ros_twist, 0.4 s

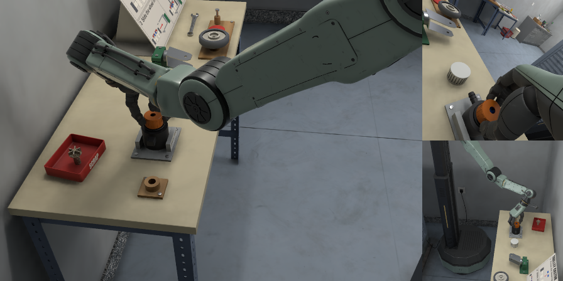R 522 -432 932, 0 0 -100, -84 -55 0, 38, tips 19 27 148, 31 84 150, 8 84 150, -13 52 68. Camera 253 468 1657, 10 -74 -66, -99 -11 -3

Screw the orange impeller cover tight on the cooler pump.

twist: {linear: {x: 0.002, y: -0.002, z: -0.001}, angular: {x: 0.00, y: 0.00, z: 0.02}}
gripper: {position: 0.042}
thumb: {thumb_x: -0.011, thumb_y: -0.067, thumb_z: 0.015}
index: {index_x: 0.004, index_y: 0.035, index_z: 0.008}
middle: {middle_x: 0.000, middle_y: 0.032, middle_z: 0.008}
ring: {ring_x: 0.000, ring_y: 0.000, ring_z: 0.000}
